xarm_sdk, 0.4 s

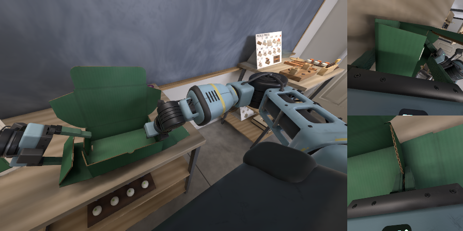R 510 -126 22, 50 16 -85, 0 -98 -19, 3. L 518 126 99, 1 -71 -71, -1 -71 71, 110. Base. Camera 186 -41 432, 64 -37 -68, -50 -87 0
right.set_servo_cartesian([509.6, -125.5, 21.9, -167.7, -29.3, -6.0])
right.set_gripper_position(20)
left.set_servo_cartesian([518.3, 125.7, 99.0, 135.1, -0.5, 0.1])
left.set_gripper_position(850)
base.move(0.0, 0.0, 0.0)

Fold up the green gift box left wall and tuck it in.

right.set_servo_cartesian([509.5, -122.5, 17.8, -179.3, -29.8, -0.3])
right.set_gripper_position(4)
left.set_servo_cartesian([517.8, 118.9, 90.8, 134.7, -0.3, 0.1])
left.set_gripper_position(804)
base.move(0.0, -0.2, 0.0)
